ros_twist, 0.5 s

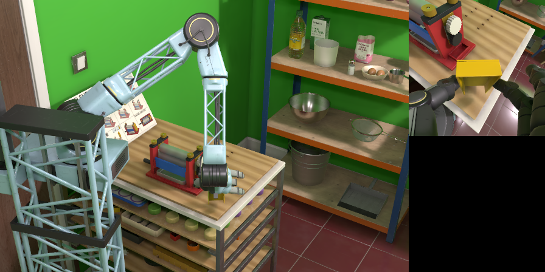R 292 -406 126, 73 16 -67, 25 -97 4, 56, tips 0 -40 176, 30 95 176, 0 39 178, -30 95 176. Base. Camera -1364 -823 1347, 83 23 -51, 27 -96 0

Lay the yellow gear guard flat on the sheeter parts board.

twist: {linear: {x: -0.002, y: 0.003, z: -0.045}, angular: {x: 0.01, y: -0.02, z: 0.01}}
gripper: {position: 0.041}
thumb: {thumb_x: 0.000, thumb_y: 0.000, thumb_z: 0.000}
index: {index_x: 0.000, index_y: 0.000, index_z: 0.000}
middle: {middle_x: 0.000, middle_y: 0.000, middle_z: 0.000}
ring: {ring_x: 0.000, ring_y: 0.000, ring_z: 0.000}
cmd_vel: {linear: {x: 0.000, y: 0.000}, angular: {z: 0.000}}
